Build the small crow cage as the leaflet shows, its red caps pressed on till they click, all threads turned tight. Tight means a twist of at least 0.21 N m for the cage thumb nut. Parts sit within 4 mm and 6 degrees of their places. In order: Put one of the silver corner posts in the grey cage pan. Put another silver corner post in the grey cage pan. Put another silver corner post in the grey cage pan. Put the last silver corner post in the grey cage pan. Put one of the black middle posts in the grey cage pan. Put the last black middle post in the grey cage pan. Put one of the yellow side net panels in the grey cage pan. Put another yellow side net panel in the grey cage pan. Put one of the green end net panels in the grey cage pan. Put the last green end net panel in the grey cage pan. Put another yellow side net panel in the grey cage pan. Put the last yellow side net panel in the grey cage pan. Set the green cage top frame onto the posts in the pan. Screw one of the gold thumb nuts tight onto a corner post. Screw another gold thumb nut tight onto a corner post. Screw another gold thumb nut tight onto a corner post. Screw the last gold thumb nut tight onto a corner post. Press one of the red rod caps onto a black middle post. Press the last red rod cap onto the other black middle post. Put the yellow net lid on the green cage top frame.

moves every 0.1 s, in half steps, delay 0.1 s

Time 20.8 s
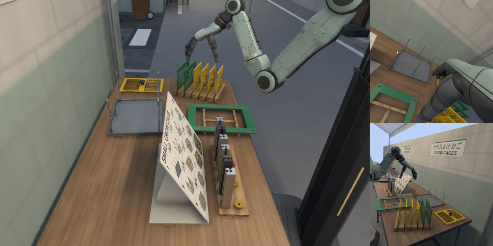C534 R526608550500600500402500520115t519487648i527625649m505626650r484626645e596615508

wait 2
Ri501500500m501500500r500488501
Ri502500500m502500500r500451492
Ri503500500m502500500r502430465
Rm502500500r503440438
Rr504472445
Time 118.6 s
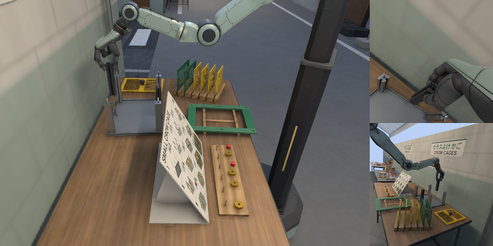C534 R419618538503600501400503492023t521534649i531576650m508575650r487552568e530578548

R502568501
R502568501
R500564500
R500562500
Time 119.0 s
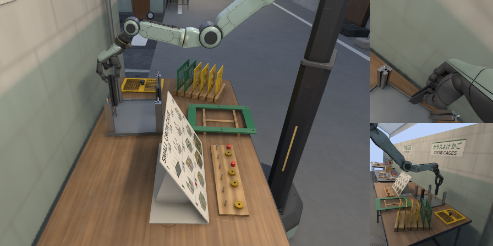C534 R419633538503600501400503492023t521534649i531576650m508575650r487552568e532580548

R500558500t501519495
R502546501
R502534501
R500522500
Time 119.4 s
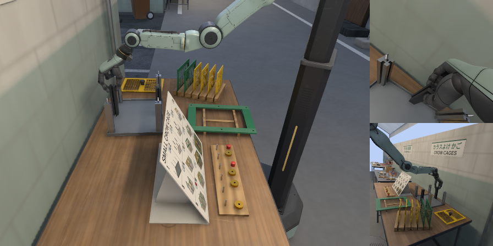C534 R419645538503600501400503492023t520534649i531575650m508575650r487552568e533581548

R500512500
hold
hold
Rt501514496i499493498m500493497
R500496500t500505499i500498499m500498499
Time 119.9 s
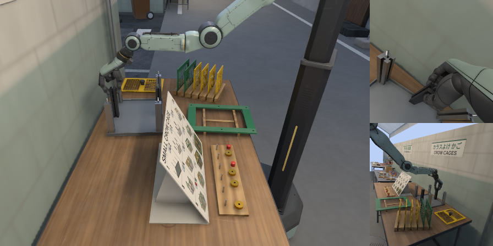C534 R419647538503600501400503492023t520534649i531575650m508575650r487552568e532580548

Rt500499500i500501500m500501500
hold
Rt500499500i500501500
R500498500i500501500m500501500
R500490500t500498500i500503500m500503500
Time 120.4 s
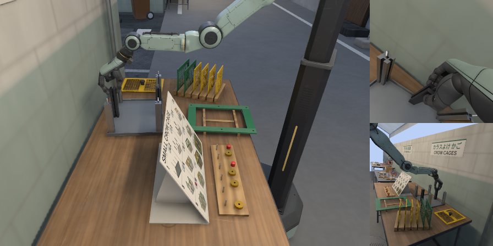C534 R419647538502600501400503492027t520531649i531577650m508577650r487552568e533580548

R500478500t500494500i500506500m500508500r500499503
R502460501i500506500r500499506
R506444501t500497500r500499506
R521440502t499501500m500501500r500499506
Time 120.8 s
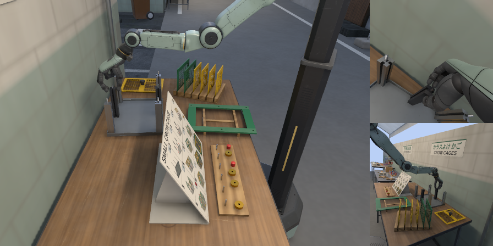C534 R419642538502600501400502492038t520527649i531583650m508584650r487551570e533581548

R539446503r500498505
R558464504r500498505
R569480505
R558494504
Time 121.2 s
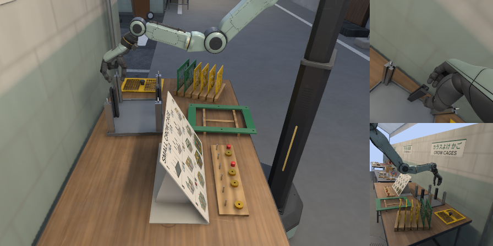C534 R427630539502600501400502492038t519527649i531584650m508585650r487549578e540588549

R540500504r500500501
R521502503
R506502501
hold
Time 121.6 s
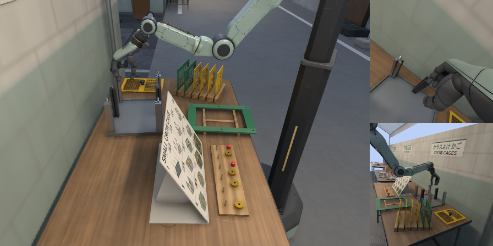C534 R436629540502600501400502492038t519527649i531584650m508585650r487548580e548594549

hold
R500498500
R500490500e498490499
R500476500e498474499
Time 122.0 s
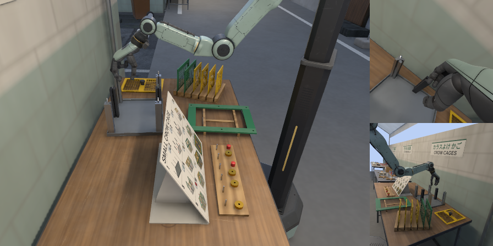C534 R436629540502600501400502492038t519527649i531584650m508585650r487548580e547594549

R500462500e498460499
R500452500e498454499
R500444500e496454500
R500452500e496456498
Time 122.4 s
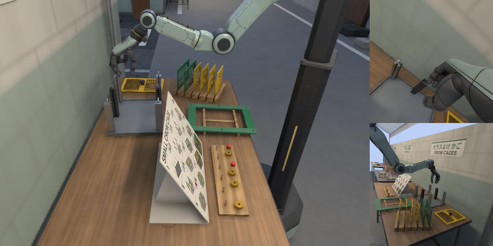C534 R436622540502600501400503492038t519527649i531584650m508585650r487548580e547586549

R500458500e498458499
R500460500e500458500
R500460500e500458500
R502470501e503460499
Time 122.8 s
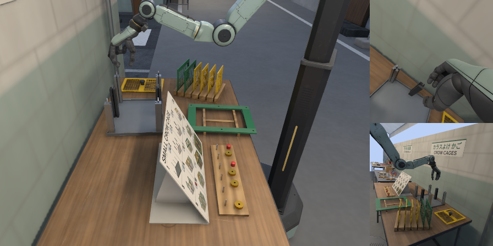C534 R436611539502600501400502492038t519527649i531584650m508585650r487548580e547577549

R502484501e503474499
hold
hold
hold
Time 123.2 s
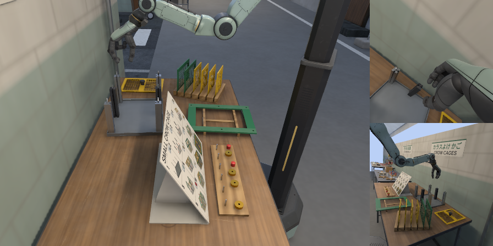C534 R436607540503600501400503492038t519527649i531584650m508585650r487548580e547571549

hold
hold
B498500504
R500500500 B494500512
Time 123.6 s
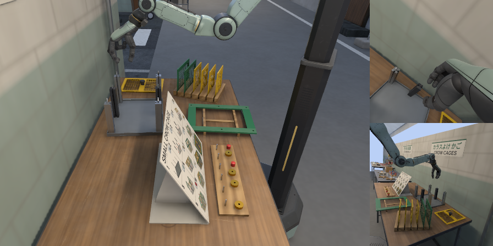C534 R436607539503600501400503492038t519527649i531584650m508585650r487548580e547571549

B489500523
R503498495 B485500534
B481499543
B477499551
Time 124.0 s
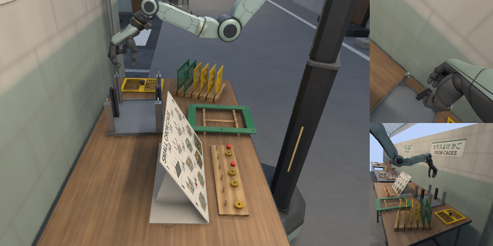C534 R441607522503600501401503484038t519527649i531584650m508585650r487548580e551571542

R502498496 B474499555
B472499559
B471498562
B472498562
